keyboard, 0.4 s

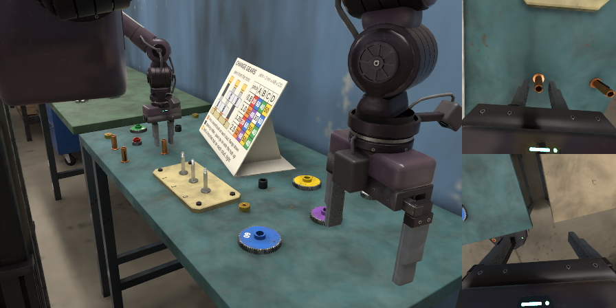R 155 272 402, 0 100 0, 39 0 -92, 110. L -214 460 1238, 0 100 -1, -86 -1 -51, 36. Base. Camera 1362, 0 38 93, 100 0 0

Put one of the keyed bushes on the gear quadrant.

L> x36
